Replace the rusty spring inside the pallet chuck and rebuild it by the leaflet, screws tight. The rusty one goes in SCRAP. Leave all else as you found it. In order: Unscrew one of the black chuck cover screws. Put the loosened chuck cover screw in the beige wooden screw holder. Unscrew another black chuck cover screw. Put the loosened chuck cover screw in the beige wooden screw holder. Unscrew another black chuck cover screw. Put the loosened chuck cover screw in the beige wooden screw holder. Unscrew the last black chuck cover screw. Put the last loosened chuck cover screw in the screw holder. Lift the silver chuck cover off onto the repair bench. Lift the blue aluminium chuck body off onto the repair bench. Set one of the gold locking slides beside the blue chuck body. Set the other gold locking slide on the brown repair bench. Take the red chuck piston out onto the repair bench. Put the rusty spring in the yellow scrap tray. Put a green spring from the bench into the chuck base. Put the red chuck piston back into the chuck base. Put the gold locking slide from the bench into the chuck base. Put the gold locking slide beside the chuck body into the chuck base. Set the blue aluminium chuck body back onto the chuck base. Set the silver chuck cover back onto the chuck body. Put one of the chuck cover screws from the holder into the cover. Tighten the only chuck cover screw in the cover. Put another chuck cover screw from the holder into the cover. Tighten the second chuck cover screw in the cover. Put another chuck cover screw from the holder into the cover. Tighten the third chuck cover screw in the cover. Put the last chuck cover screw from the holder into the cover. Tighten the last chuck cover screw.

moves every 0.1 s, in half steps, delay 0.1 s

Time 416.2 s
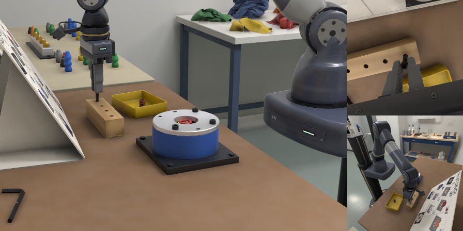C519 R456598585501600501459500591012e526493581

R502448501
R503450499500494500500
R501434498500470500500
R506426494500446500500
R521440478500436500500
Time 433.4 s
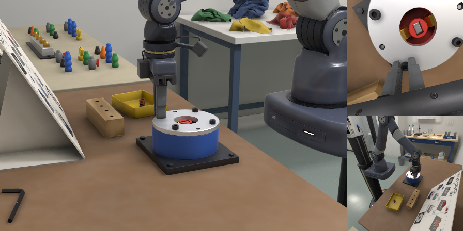C519 R495597535501600501521501402013e549479559

hold
hold
R502498501500546500500
R502498501500594500500
R502498501499608502500
R502498501500608500500
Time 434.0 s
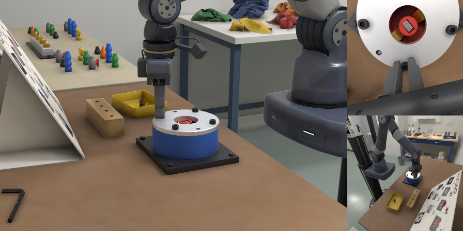C519 R495597535501600501486501401012e549479559

R502498501500608500500
R502498501500610500500
R502498501500608500500
R502498501500608500500
R502498501500610500500
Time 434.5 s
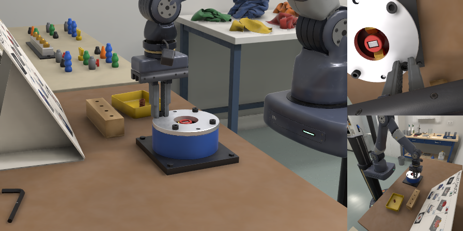C519 R495597535501600500408501462012e550479559

R502498501500610500500
R502498501500608500500
R502498501500610500500
R504498501500608500500
R504498501500610500500
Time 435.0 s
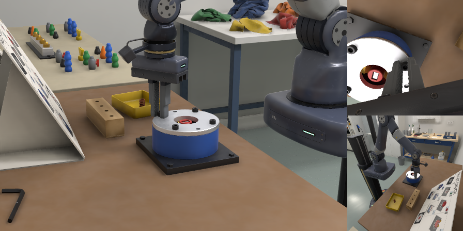C519 R495597535501600500420500561012e549479559

R504498501500610500500
R504498501500610500500
R504498501500612500500
R504498501500610500500
R504498501500610500500
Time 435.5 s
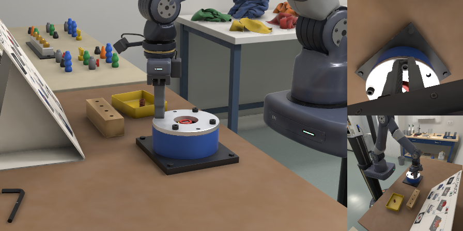C519 R495597535501600500512499599012e549478559

R504498499500610500500
R503498499500610500500
R503498499500608500500
R503498499500608500500
R503498499500608500500
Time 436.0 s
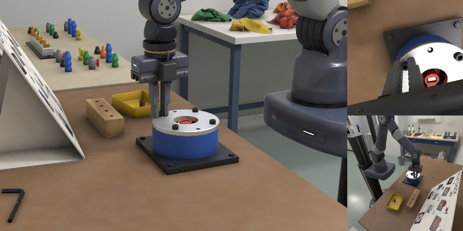C519 R495597535501600501592499539012e549479559

R503498499500610500500
R503498499500610500500
R503498499499610502500
R502498501499594502510
R502498501500516500507
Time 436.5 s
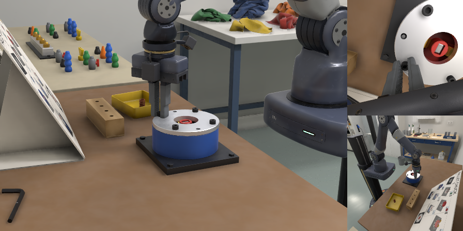C519 R495597535501600501580500440012e549479559

R502498501500432500500
R500500500500398500500
R500500500500392500500
R502500501500390500500
R501498503500390500500
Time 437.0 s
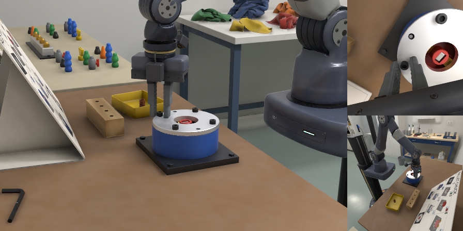C519 R495597534501600501599500484019e550479559

R501498503501390498500
R499498502501392498500
R500500500498392499500
R502500501498390499500
R501500503500392500500
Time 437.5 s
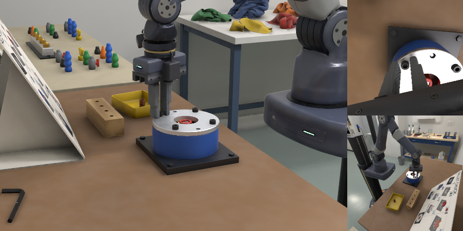C519 R495597535501600501563499577019e549479559

R501498503500392500500
R502498501500390500500
R500498500500390500500
R499500502500390500500
R501500503500392500500
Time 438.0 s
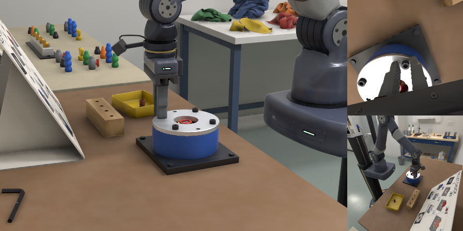C519 R495597535501600501465500594019e550478559

R502500501500390500500
R502498501500390500500
R500498500500390500500
R499498502500392500500
R501500503500390500500
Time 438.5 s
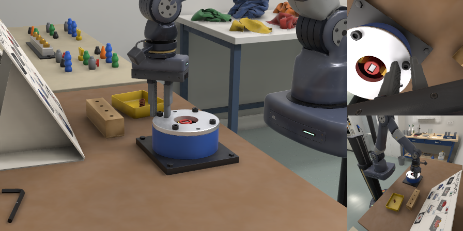C519 R495597535501600500402501517019e550478559

R501500503500390500500
R502500501500390500500
R500498500500392500500
R500498500500390500500
R501500503500392500500
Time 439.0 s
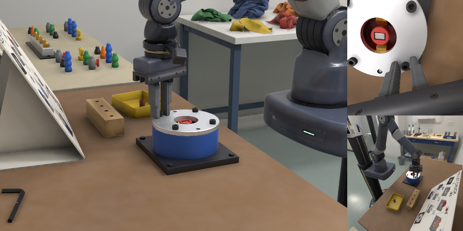C519 R495597535501600501436501423019e549479559

R501500503500390500500
R502498501500400500500
R502498501500440500500
R499500502500478500500
R499500502
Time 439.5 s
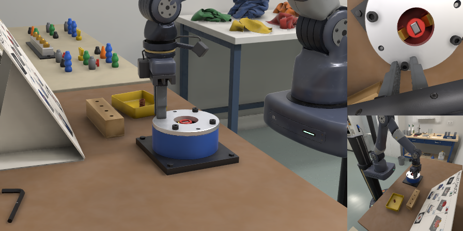C519 R495597535501600501519501402019e550478559

R502498501500500500481
hold
hold
R500500500
hold
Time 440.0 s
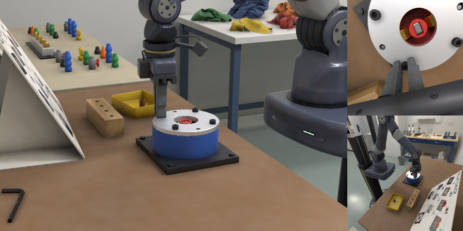C519 R495597535501600501521501402012e550479559

hold
R500500500500546500500
R500500500499594502500
R500500500499610502500
R500500500500610500500
R500500500500608500500
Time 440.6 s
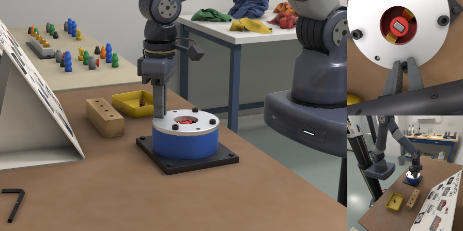C519 R495597535501600501466501406012e550479559

R502500501500610500500
R501500503500608500500
R501498503500608500500
R501498503499610502500
R501498503499610502500
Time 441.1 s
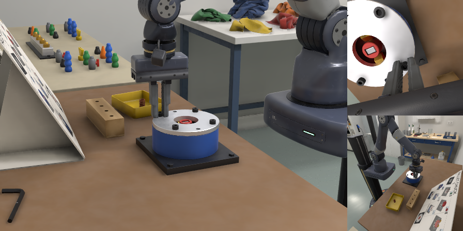C519 R495597535501600501402501481012e549479559

R501498503500608500500
R504498501500610500500
R504498501500610500500
R504498501501610498500
R504498501501608498500
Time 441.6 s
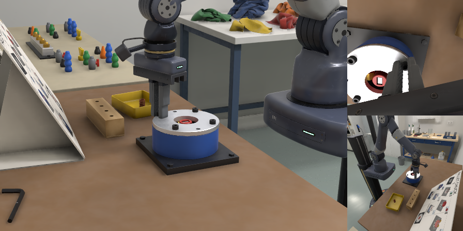C519 R495597535500600501435500576012e550478559

R504498501500610500500
R504498501500610500500
R504498501500608500500
R504498501500608500500
R504498499500608500500
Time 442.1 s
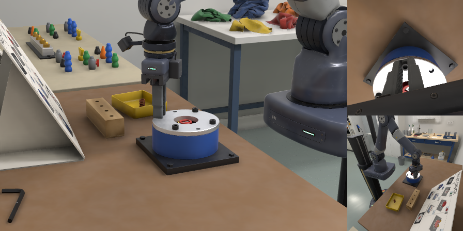C519 R495597535501600501533499594012e549479559

R504498499500610500500
R504498499500610500500
R503498499500610500500
R503498499500610500500
R503498499500610500500
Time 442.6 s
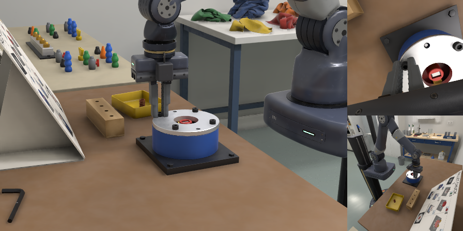C519 R495597535501600501598499519012e549479559

R503498499500608500500
R503498499500610500500
R503498499499594502510
R503498499499518502508
R502498501500434500500
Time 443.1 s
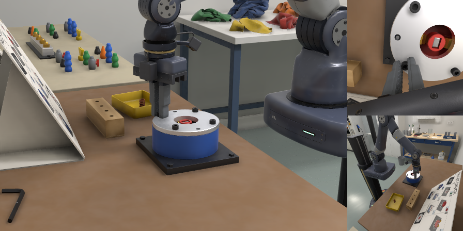C519 R495597535501600501569500428016e550478559

R499500502501396498500
R499500502500390500500
R500500500498390499500
R502498501500392500500
R501498503500392500500
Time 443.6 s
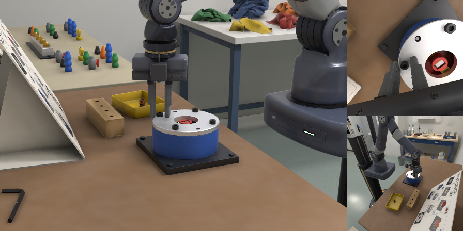C519 R495597535501600501600499495020e550479559

R502498501500392500500
R500500500501390498500
R500500500501390498500
R501500503500390500500
R501498503500390500500
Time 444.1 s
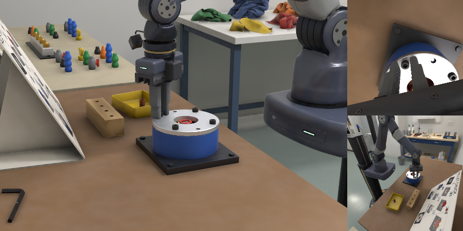C519 R495597534501600501547498588020e549479559

R501498503500390500500
R500500500500390500500
R502500501501390498500
R502498501501392498500
R499498502498392499500
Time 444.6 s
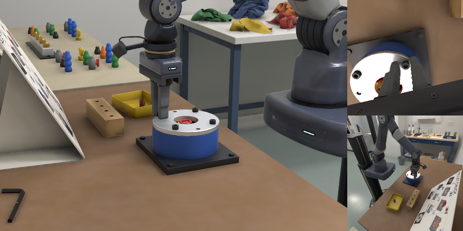C519 R495597535501600501455499589020e549479559

R499500502498392499500
R501500503500390500500
R502498501500390500500
R502498501500390500500
R500500500500390500500
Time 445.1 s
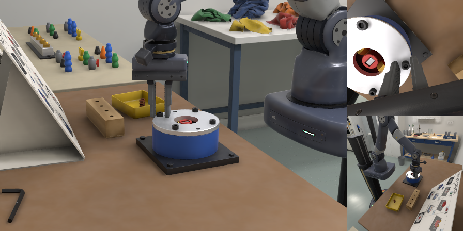C519 R495597535501600501400501496020e549479559

R500500500500392500500
R501498503500390500500
R501498503500392500500
R499500502500392500500
R500500500500392500500
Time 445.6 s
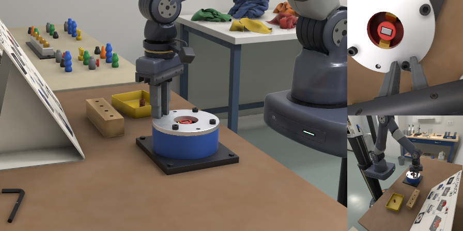C519 R495597535501600501454501411020e550478559

R502498501500398500500
R502498501500436500500
hold
hold
R501500503498500499480
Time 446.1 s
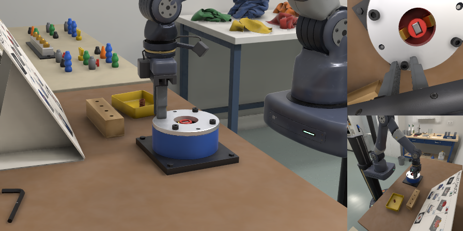C519 R495597535501600501521501402020e550478559

hold
hold
hold
hold
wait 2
R500498500500544500500
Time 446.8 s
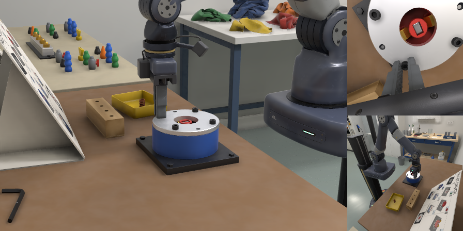C519 R495597535501600501521500402012e550478559

R500498500500590500500
R500498500500604500500
R502498501500604500500
R502498501500602500500
R502498501502606501500
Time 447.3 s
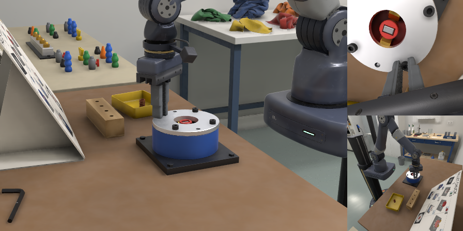C519 R495597535501600500442501419012e549479559

R502498501502604501500
R502498501500604500500
R502498501500604500500
R501498503500604500500
R501498503500604500500
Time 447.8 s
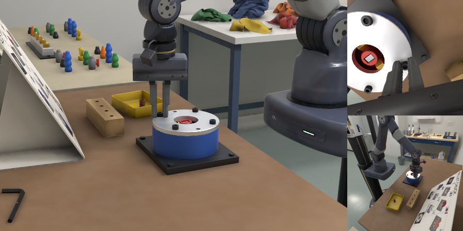C519 R495597535501600501400501504012e549479559

R502498501500604500500
R504498501500604500500
R504498501500606500500
R504498501500606500500
R504498501500606500500
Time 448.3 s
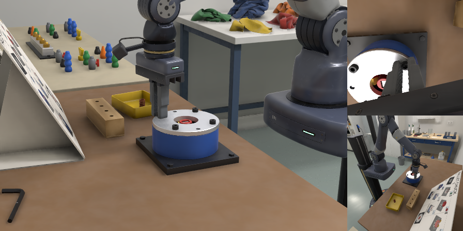C519 R495597535501600501450500587012e549479559

R504498501500604500500
R504498501500604500500
R504498501500604500500
R502498501500606500500
R502498501500606500500
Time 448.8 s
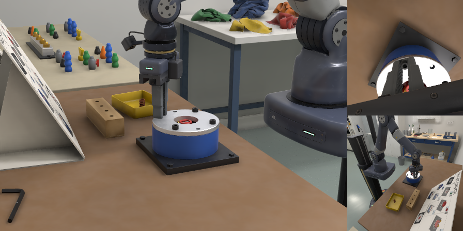C519 R495597535501600501545499589012e549479559

R502498501500604500500
R501498503500604500500
R501498503502606501500
R501498503502608501500
R502498501499596502500
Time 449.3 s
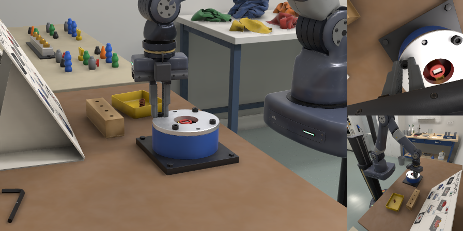C519 R495597535501600501600499510012e549479559

R501500503500560500500
hold
R503500503500504500500
hold
hold
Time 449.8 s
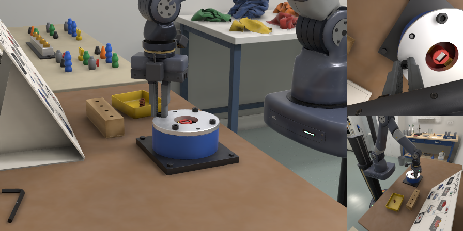C519 R495597535501600501596499473011e549479559

R504500501500500500510
hold
hold
R499498502
hold
hold
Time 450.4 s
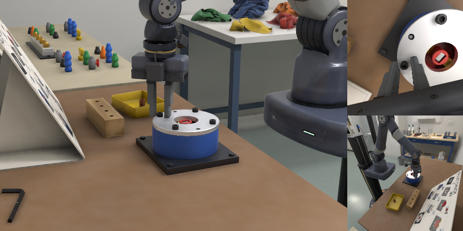C519 R495597535501600501596499473021e550478559

hold
R502468501500500500540
R504436501500500500540
R513428507500500500540
R520438509500500500540
R524442511500500500540
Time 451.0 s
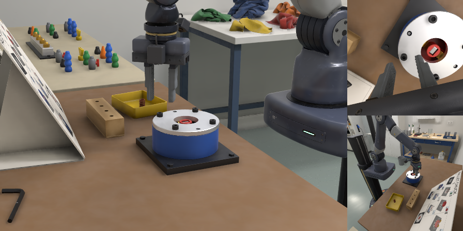C519 R496587535501600501596499473040e556475562

R526446511500500500540
R528448512501500498540
R529448513501500498540
R528446512500500500534
R526450511
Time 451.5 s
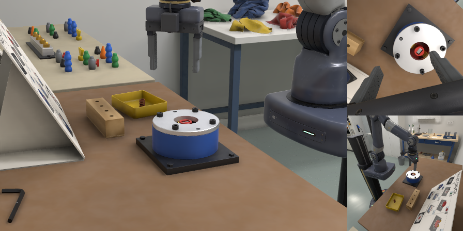C519 R504571538501600501596499473085e569469568

R516470508
hold
R499500502
hold
hold
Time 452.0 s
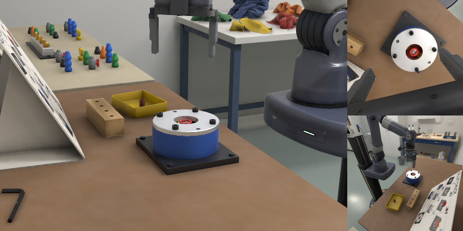C519 R507565539501600501596499473110e575468571

hold
hold
hold
hold
hold
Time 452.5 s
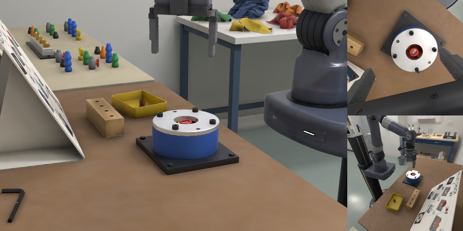C519 R507565539501600501596499473110e575468571

hold
hold
hold
hold
hold
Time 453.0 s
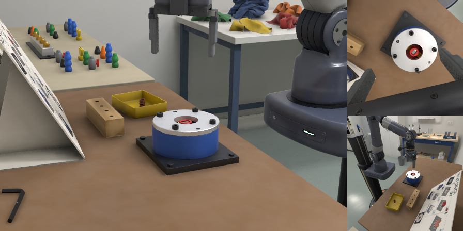C519 R507565539501600501596499473110e575468571

done
